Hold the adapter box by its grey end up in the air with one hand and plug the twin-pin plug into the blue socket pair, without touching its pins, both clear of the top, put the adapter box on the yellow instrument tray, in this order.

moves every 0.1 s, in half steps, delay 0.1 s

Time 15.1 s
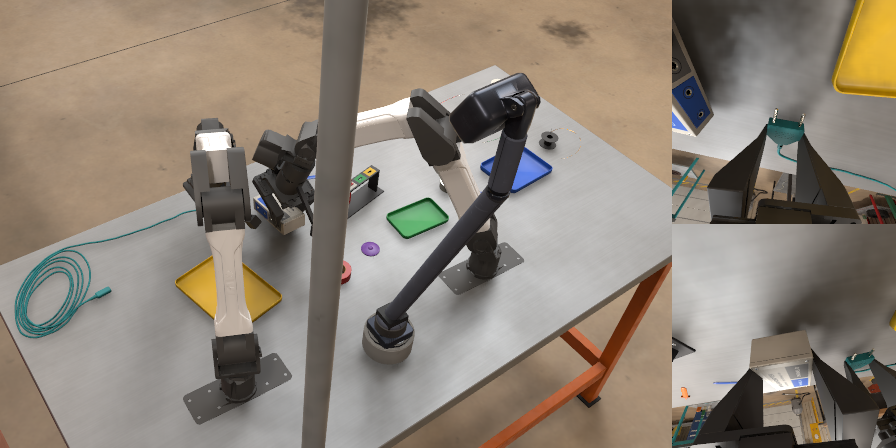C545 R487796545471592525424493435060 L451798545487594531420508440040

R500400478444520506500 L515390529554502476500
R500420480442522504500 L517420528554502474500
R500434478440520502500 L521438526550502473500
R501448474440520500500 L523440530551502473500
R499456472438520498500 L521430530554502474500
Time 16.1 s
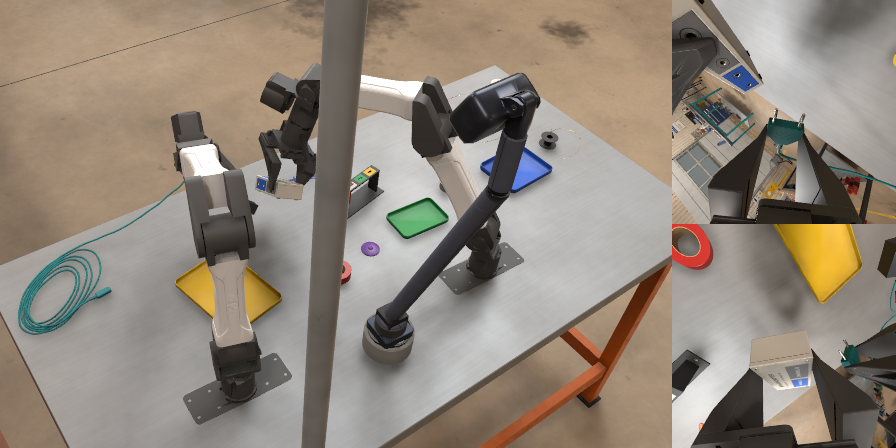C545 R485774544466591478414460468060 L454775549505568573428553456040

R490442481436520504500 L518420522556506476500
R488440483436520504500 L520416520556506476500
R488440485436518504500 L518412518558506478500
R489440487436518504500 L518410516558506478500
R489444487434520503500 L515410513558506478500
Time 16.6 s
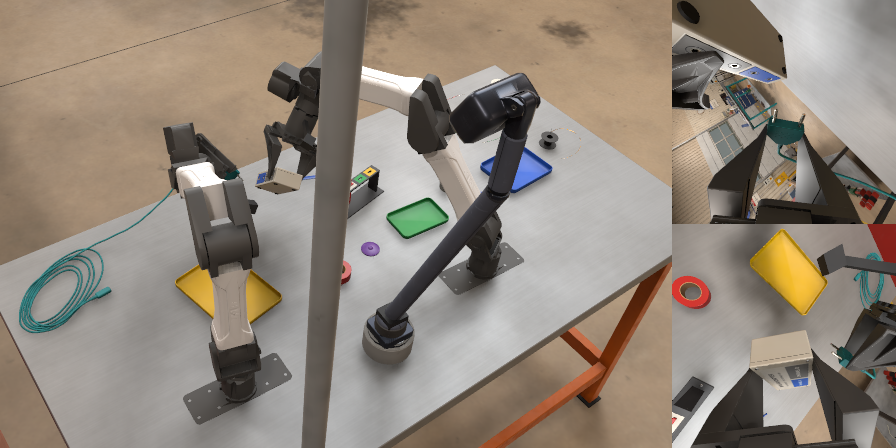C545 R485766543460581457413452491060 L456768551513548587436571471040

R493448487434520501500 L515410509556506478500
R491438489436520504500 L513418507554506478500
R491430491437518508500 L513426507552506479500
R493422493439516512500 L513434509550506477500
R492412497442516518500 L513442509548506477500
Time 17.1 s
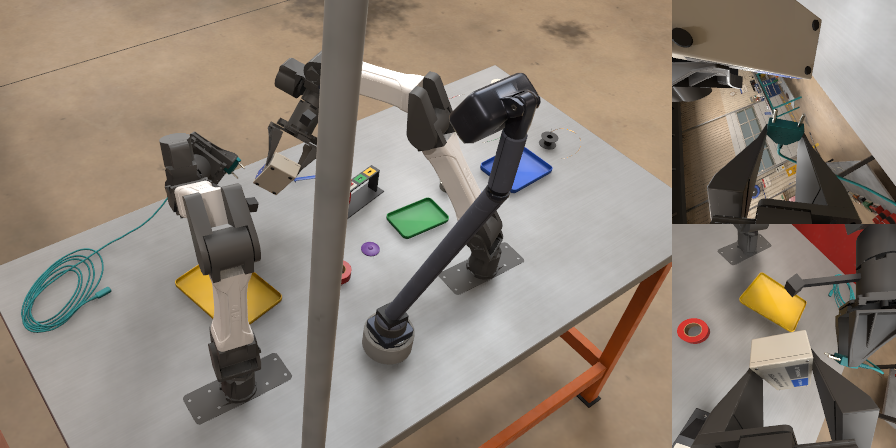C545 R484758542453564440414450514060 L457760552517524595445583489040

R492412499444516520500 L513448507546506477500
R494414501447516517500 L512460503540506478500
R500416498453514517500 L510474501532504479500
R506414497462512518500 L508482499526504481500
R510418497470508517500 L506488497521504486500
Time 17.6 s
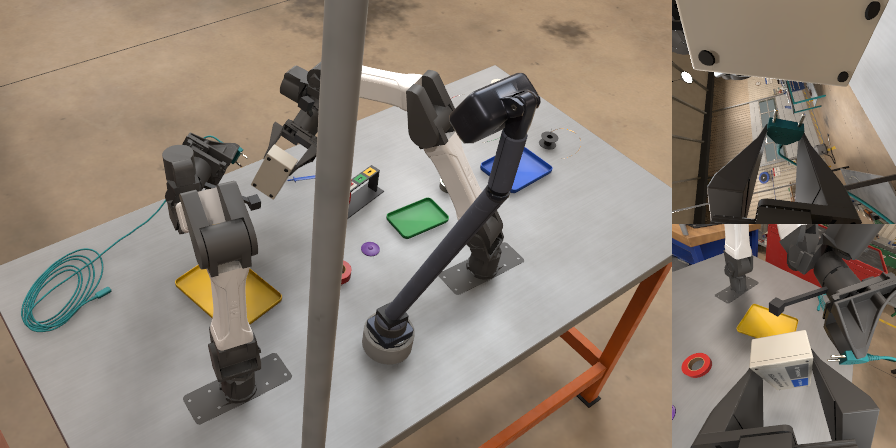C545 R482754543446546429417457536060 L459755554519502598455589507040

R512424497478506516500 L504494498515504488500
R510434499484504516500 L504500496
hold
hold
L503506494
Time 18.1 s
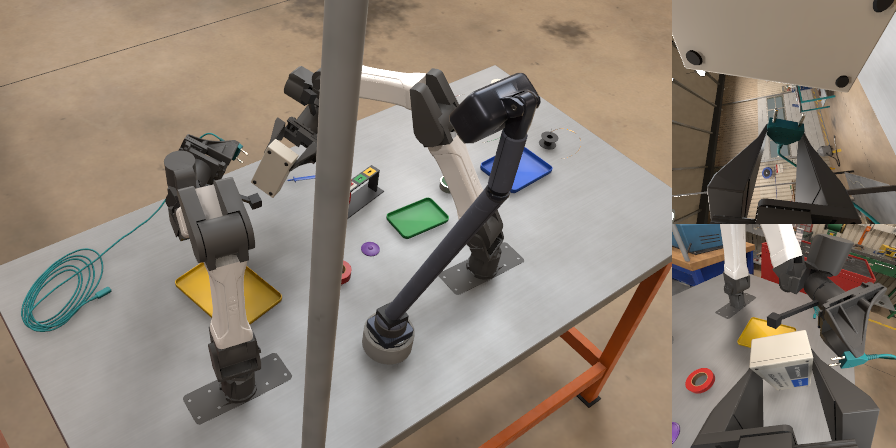C545 R483750542443538427419460542060 L459753554520494598460591513040

hold
hold
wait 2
R504450500496500517500 L508504499502502502500
R500448502496500521500 L513496505505500506500
R496446504496500524500 L515494507507498507500
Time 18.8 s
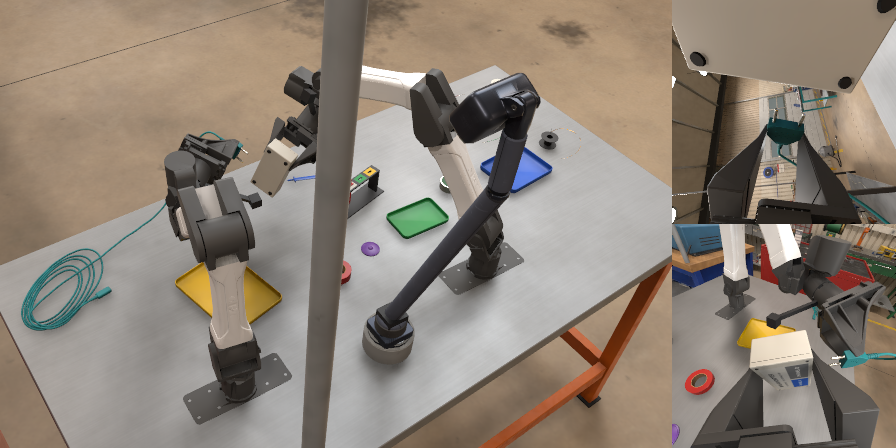C545 R483750543443537427419460543060 L459753554520493598460590514040

R495442507497500526500 L513496507507498509500
R495444507 L511496507
R496446504494500523500 L504496504
R498448504
hold
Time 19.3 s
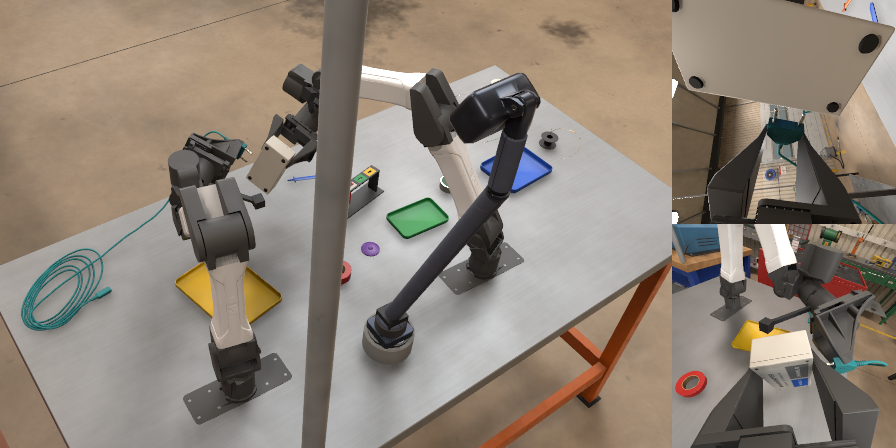C545 R481749543441535427421456543060 L462753555521493598458590515040

R502452502496500517500
hold
hold
hold
hold
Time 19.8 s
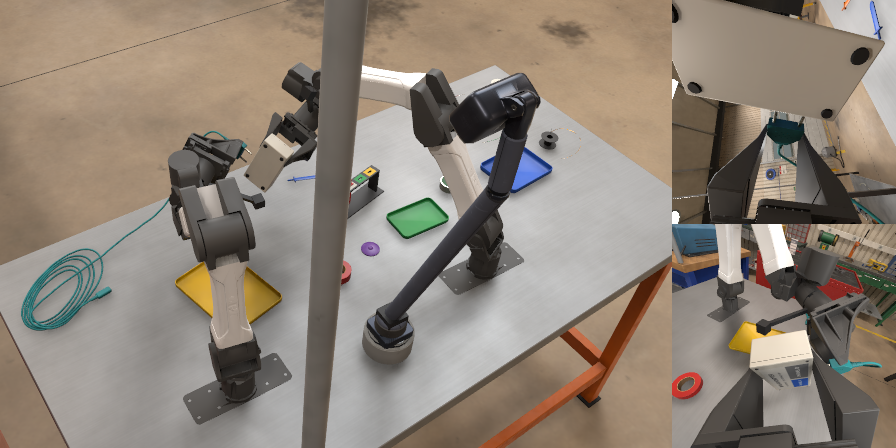C545 R480748544440533427422455543060 L461753555521493598458589515040

R504456502 L500496502505498506500
R502456502497500514500 L500496500505498508500
R500454504497502514500
L500496502505498508500
R500454504
hold
R506456501
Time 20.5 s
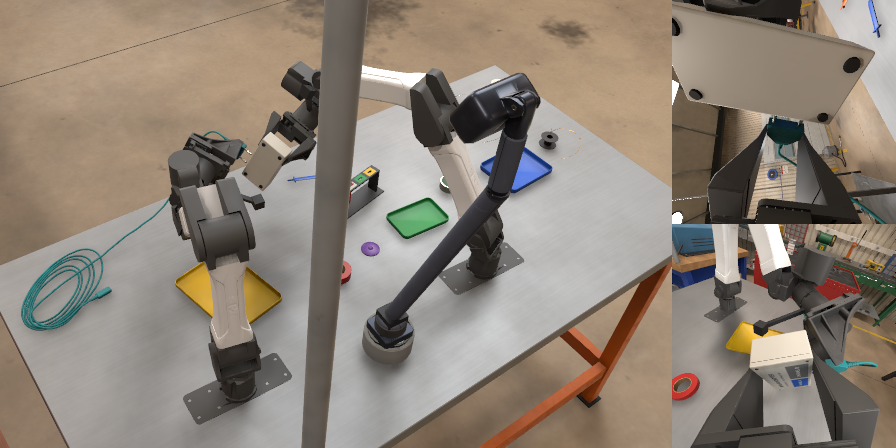C545 R479748544439533428423454544060 L461753555521493598456589515040

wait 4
R504456502500500516500 L500492502507498505500
R502456504500500518500 L500488502509498507500
R500454504502500520500 L500486502509498509500
R500454504502500520500
R502452504502498522500 L506492499507502507500
R503448506502498524500 L516500496505506506500
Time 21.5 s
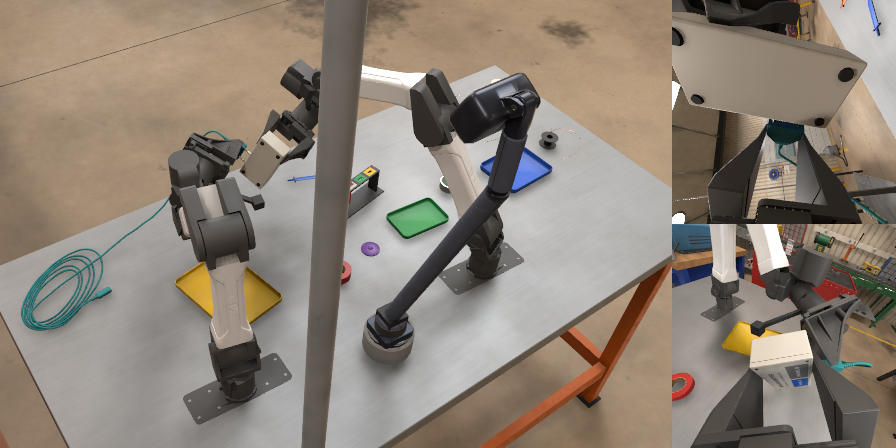C545 R479747545438533429424452544060 L461753555521493598455588516040

R501442510505498528500 L527510491500512504500
R501436512507498531500 L539520488496516502500
R503436512507498531500 L539522486496516502500
hold
R503436510
hold
R501436510 L537522486494516501500
R497438514507498531500 L548528481492520501500
R492438519 L562534474490526499500
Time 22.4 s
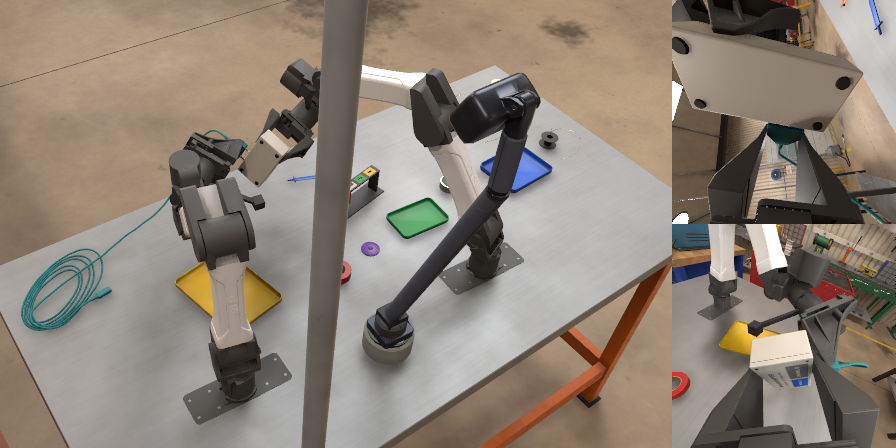C545 R478747545437532429425449543060 L462752555522492597455587517040

R486440524507498533500 L575542464486532497500
R481438528510498537500 L588550455483538496500
R479428534515498545500 L607568443475548494500
R478418538520498554500 L624586431467558491500
R478406544525498566500 L641600419461568488500
R477392551532498577500 L659612407454580487500
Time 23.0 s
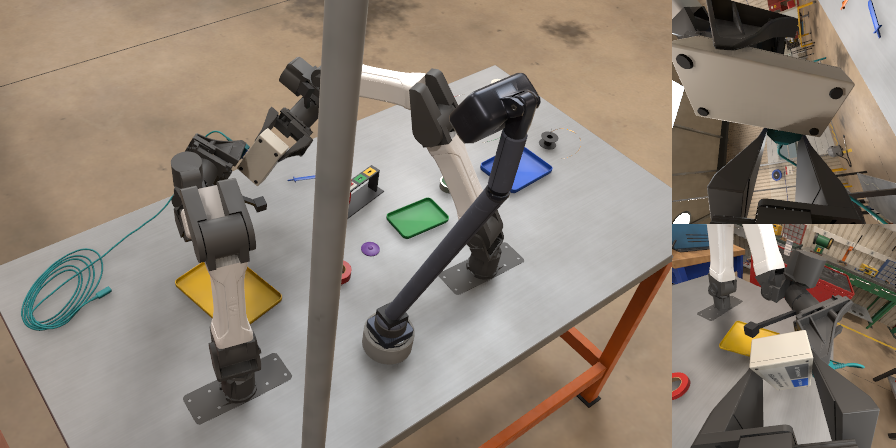C545 R478747546437532429425450543060 L464753554523492597455587518040

R476378557539498586500 L676624392448590483500
R476364561544496596500 L692636374442600480500
R474350565551496605500 L710646354433612477500
R475338567556496615500 L721652339429620473500
R477332569558496619500 L730654330427626471500
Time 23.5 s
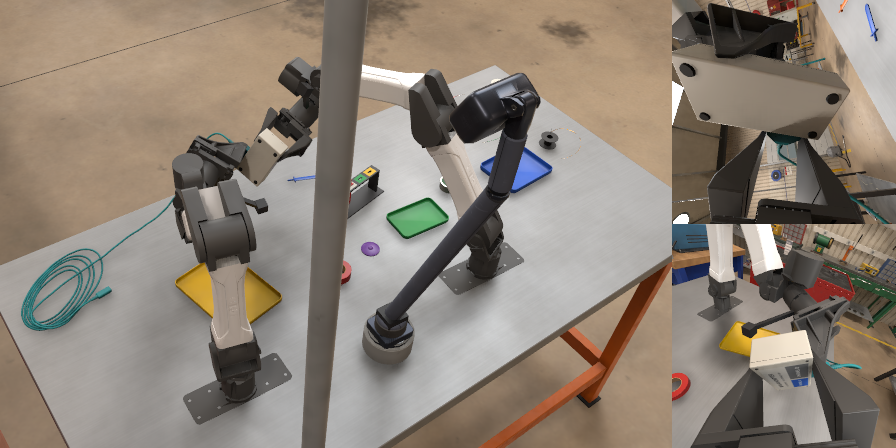C545 R477746546437532429425449543060 L466754553524492597456588518040

R477330571561494622500 L737658321425632469500
R479324572563494626500 L742662312420636468500
R479320572566494630500 L746664308418638466500
R479324572563494626500 L742664312420636468500
R481334568558496619500 L733660323423630472500
R480348564551496609500 L715652345431618475500
R480364558544496598500 L696640367440604480500
R479380552537496587500 L674624390448592485500
R481396548530498573500 L652606410457578488500
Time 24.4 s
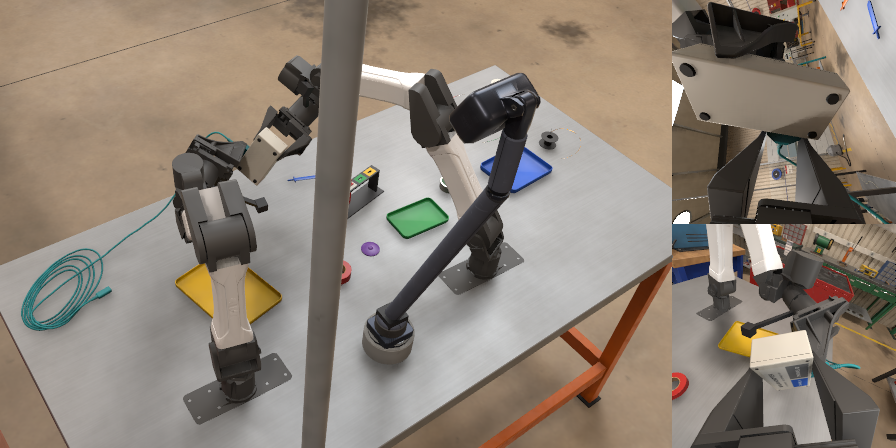C545 R477746546437532429425449543060 L464753553522492597455587518040

R482412542524498562500 L629586429465566492500
R484426536517498551500 L607570447473552495500
R487442527510498539500 L585552461480540498500
R490456521505498528500 L560534474488528499500
R493472513498498516500 L535510484498514502500
R497484506492498503500 L509486493507502505500
R502498500485498491500 L484462500517488506500
R507506493480498482500 L464442504523480508500
R508504495482498486500 L470448503
R504500498485500489500 L484458500519490506500
R502494502488500497500 L502468498515496507500
R499488506490500501500 L512478495511502505500
L512480495
R499488506490500501500
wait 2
L508480495511500505517
hold
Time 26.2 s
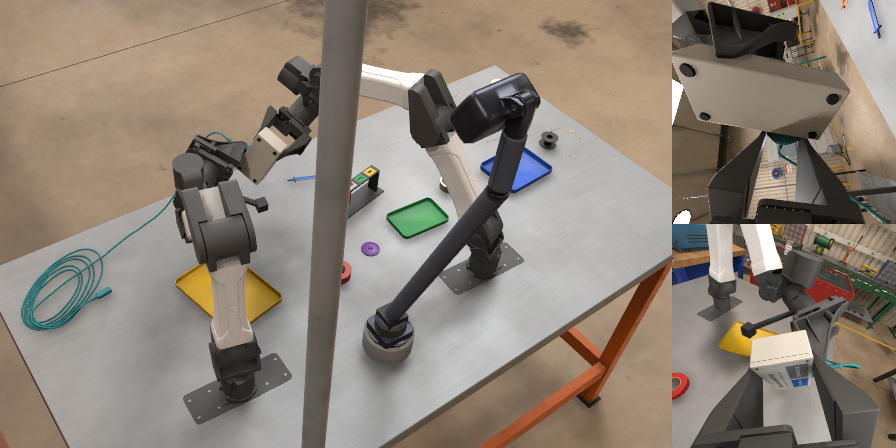C545 R477746546438533429425450543060 L463752554520491598454587517040

hold
hold
R503500510498498500500 L504488478504504502500
R510522519512498499500 L499492446500510500500
R508542515526494497500 L492496418496514498500
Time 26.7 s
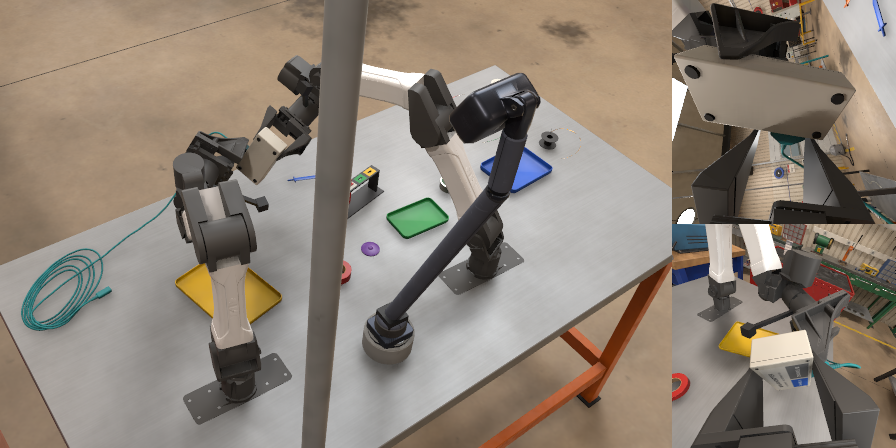C545 R477746546438533429424451543060 L463751554521490597454587519057

R498556500540490498500 L485498397494514497500
R486562481550486501500 L480502398
R474560462557482502500 L479512408489514495500
R465556453559480506500 L474518418489514495500
R459550448559478508500 L467516429492512497500
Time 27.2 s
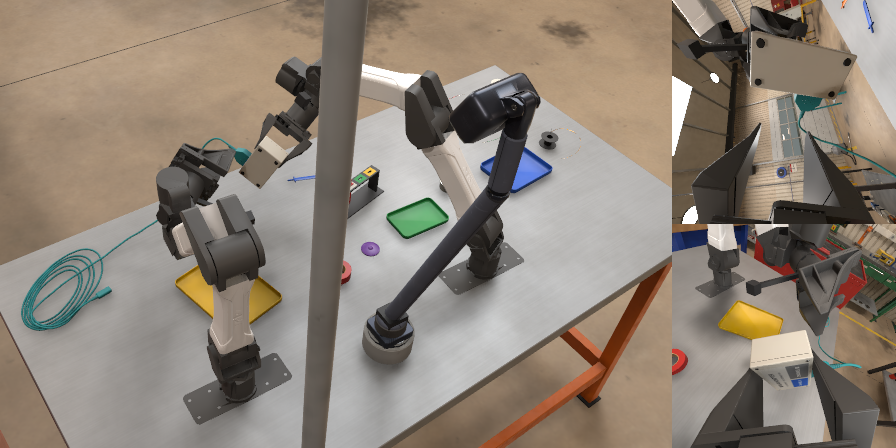C545 R477754545442547434422446530060 L457750540522490597452586520057

R457550452559480508500 L461508436496512498500
R458550460559482508500 L456500442500512502500
R456552464561484506500 L451496449500512502500
R454554464561484506500 L445500455500510502500
R454554462561484506500 L444504461
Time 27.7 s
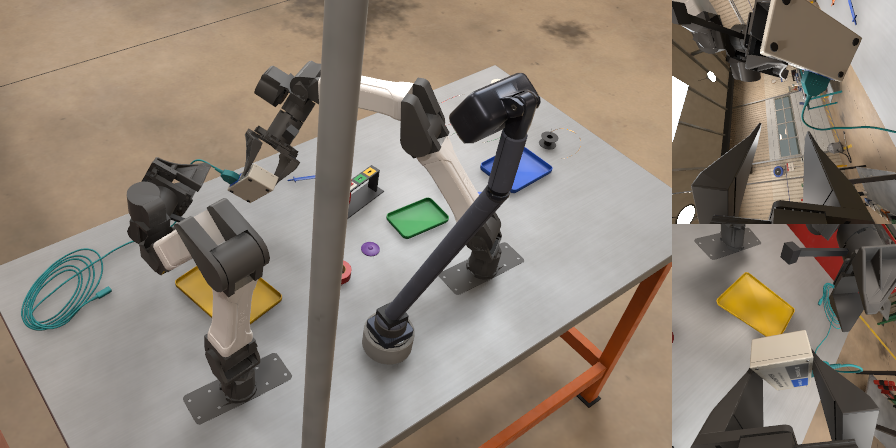C545 R472761534450566445419441503060 L445751529521492597452586517057

R460556460559484502500 L442500464500508502500
R464556459558484500500 L444492463
R468552461558484498500 L448488463503508506500
R470550463558484498500 L452488467503508508500
R472548465558484498500 L457490470501506506500
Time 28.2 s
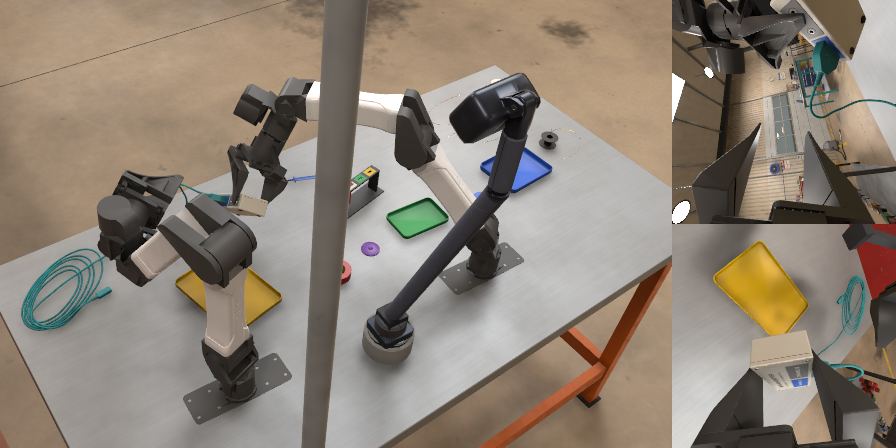C545 R467770524456582462420446476060 L433754522520494598454587515057

R474548466558484498500 L463492474
R474548466560484498500 L468492477500504504500
R477546468560484498500 L472494483
R479544468560484498500 L478494486502504504500
R483542468560484500500 L485494491
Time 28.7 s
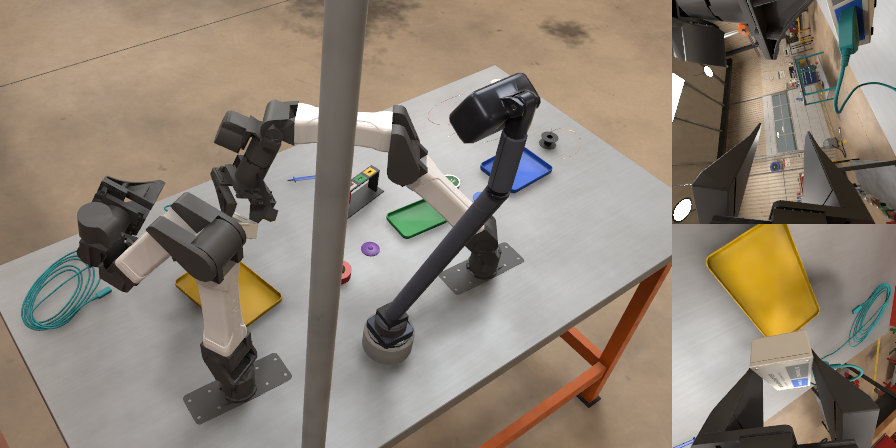C545 R463777514460590484423457453060 L426754518520495598453587514057

R487540469560484500500
R491540469560486500500
R493542471561486502500
R499546468559486502500 L494490499
R508550463556484500500
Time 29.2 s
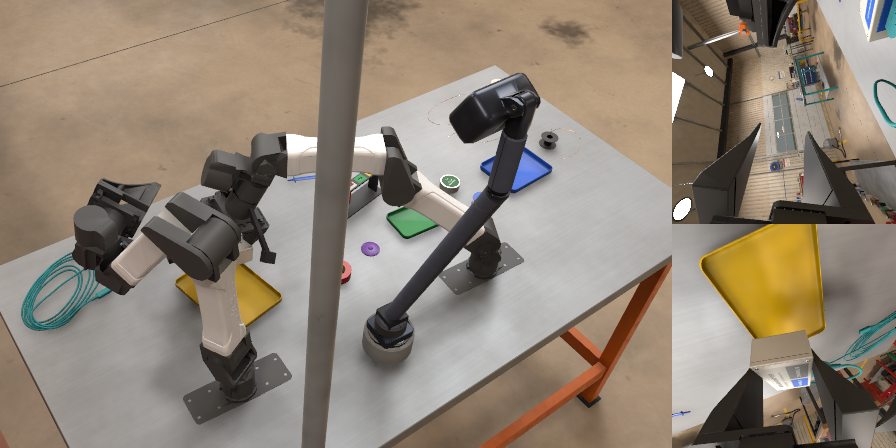C545 R461784504461592508429476434060 L424754517520495598453587514057

R514554460550484499500
R514552464544486500500
R509540473536488500500
R500530482528492503500
R493520493
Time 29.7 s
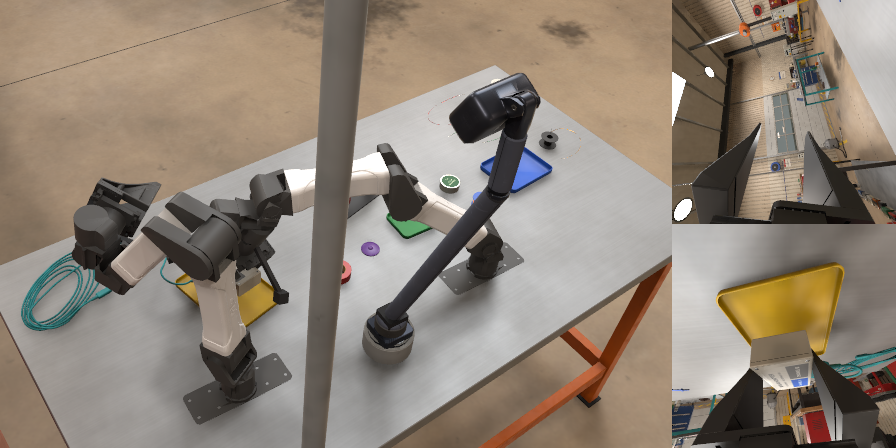C545 R467791494462589526436495423060 L424754517520495598453587515057

hold
hold
R489518509510500503500
hold
hold
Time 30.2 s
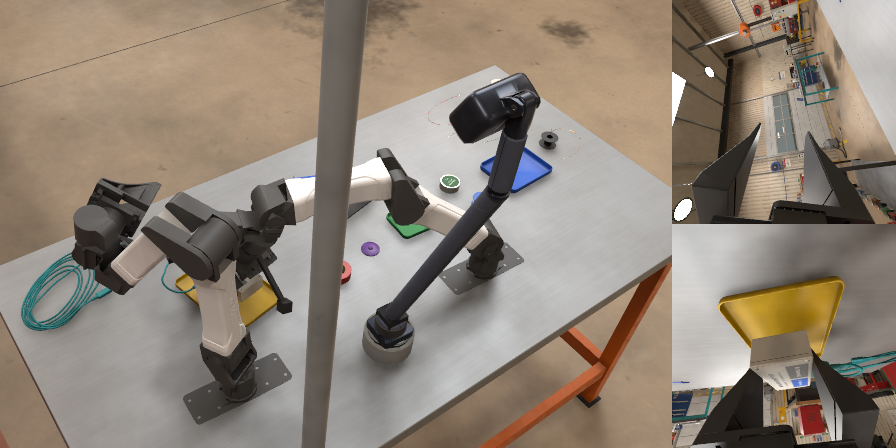C545 R467791492461587530437499422060 L424754517520495598453587515057

R482506504505502510500
R476496500501504514500
R474488499500506518500
R472476497498508522500
R472478497
R474480499
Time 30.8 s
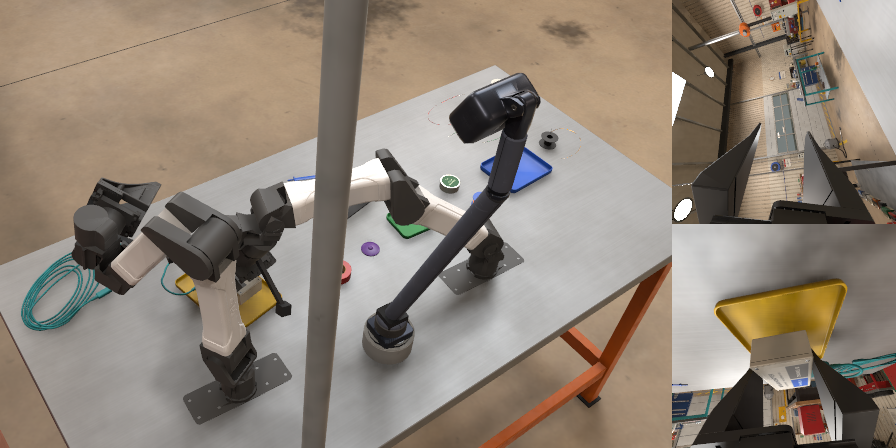C545 R466794492460587530437498422060 L424754517520495598453587515057

R476482498
R478484500
R480486502500504518500
R482482502500504518500
R480470500
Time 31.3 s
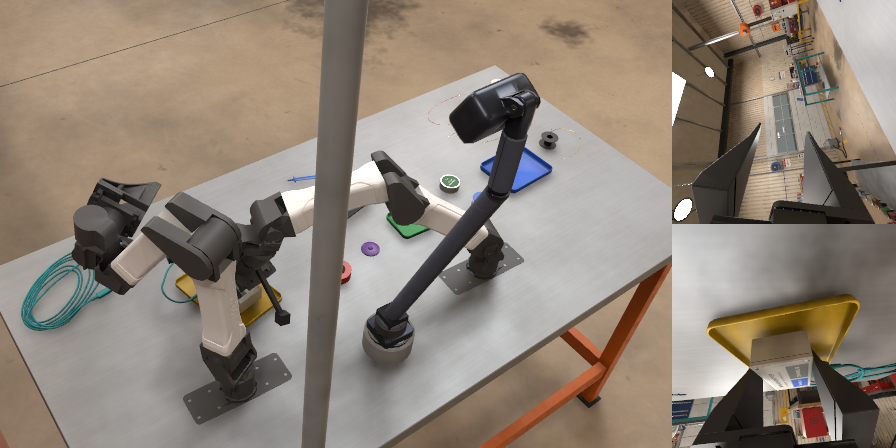C545 R467800492461587531436499423060 L424754517520495598453587515057

R480474502500504516500
hold
hold
R480474500501504514515
hold
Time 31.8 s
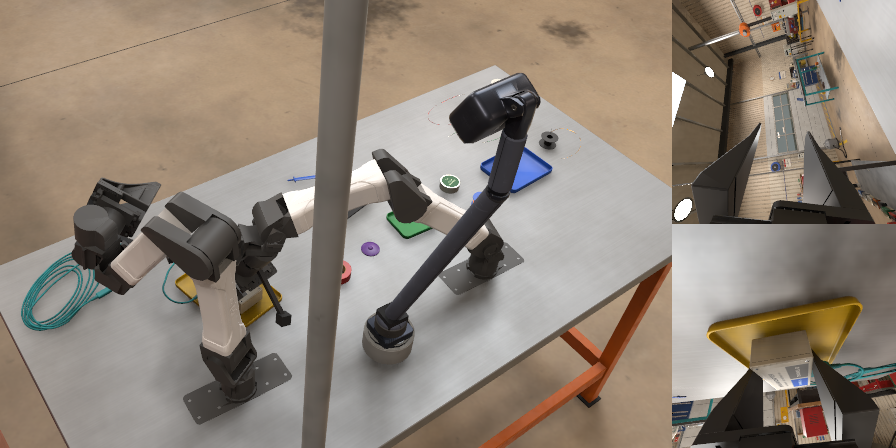C545 R467800492460587530436497423060 L424754517520495598453587515057

hold
R486476501
R490474501
R504462500500500502500
R520446502499496494500
R523426510497496492500
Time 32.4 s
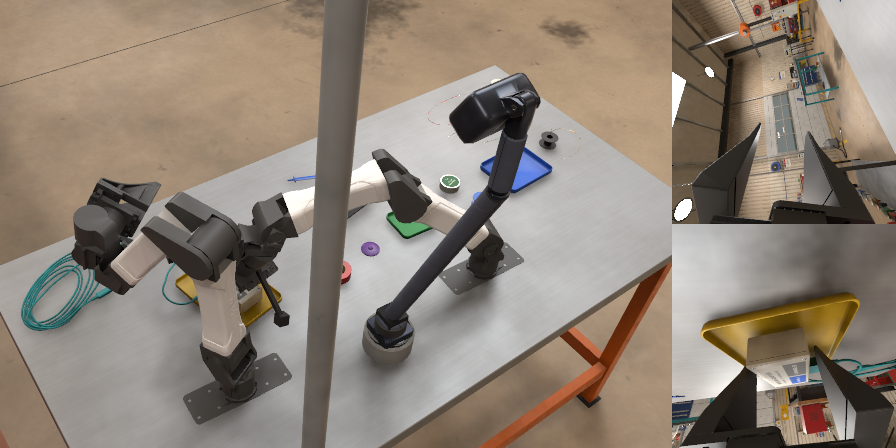C545 R466800492459586531436497423075 L424754517520495598453587515057

R522406516495496494500
R530398521
R545398528496496496500
R560396536496498496500
R568398537
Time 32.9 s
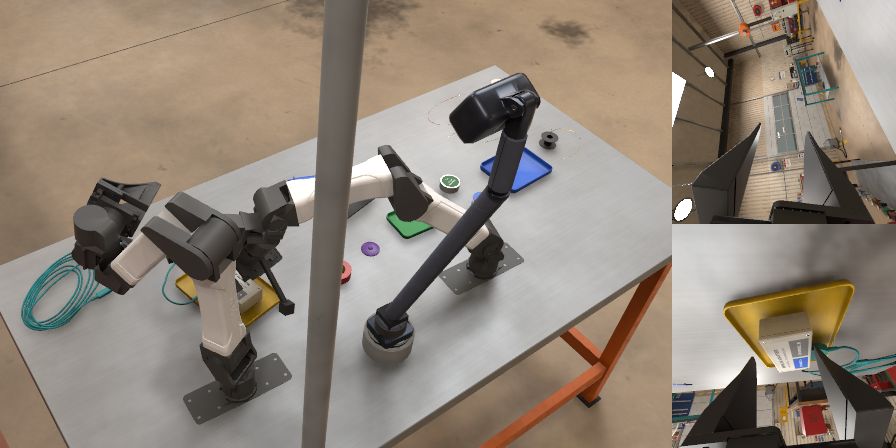C545 R469792494462587530436499423075 L424754517520495598453587515057

R572414537
R568432535
R557450528
R544462522498498496500
R534472515
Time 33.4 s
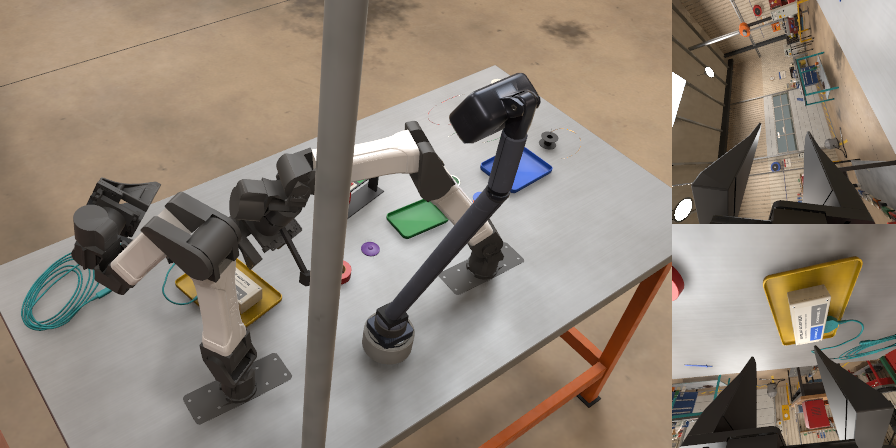C545 R478778500461587530436498423075 L424754517520495598453587515057

hold
hold
hold
hold
hold
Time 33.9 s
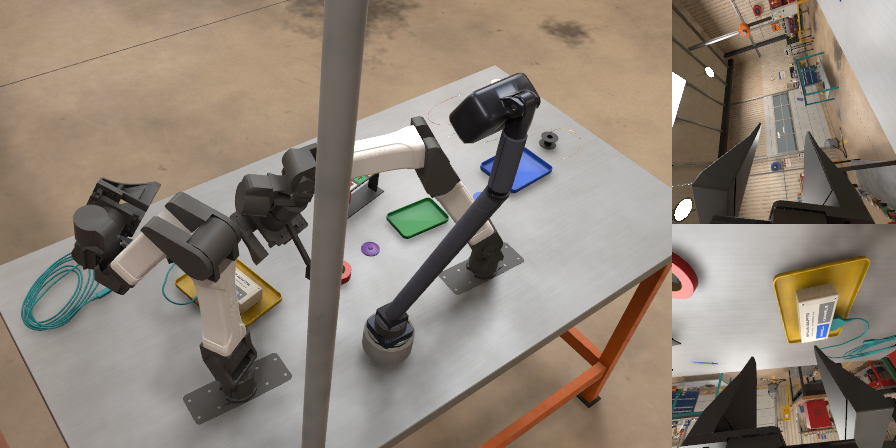C545 R480777501462587531436499423075 L424754517520495598453587515057

hold
hold
hold
hold
hold
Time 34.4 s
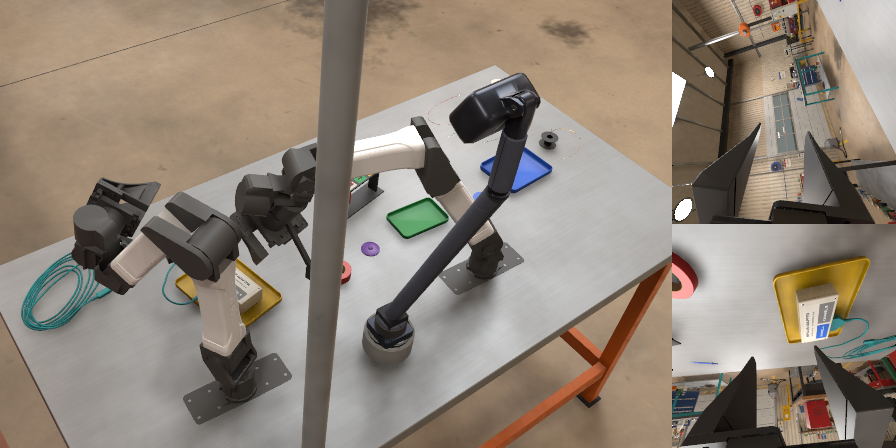C545 R481777501462587531436499423075 L424754517520495598453587515057

done
